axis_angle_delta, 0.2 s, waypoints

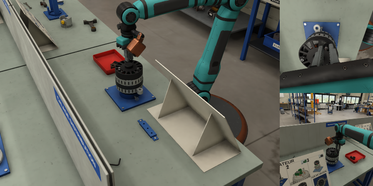R 474 32 188, 0 0 -100, -89 -45 0, 17. Base. Camera 765 1186 894, -23 -76 -61, -96 29 -1

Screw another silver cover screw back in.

position: 0.0 0.0 0.1; rotation: 0.00 0.00 1.00 33.0
base: 0.0 0.0 0.0
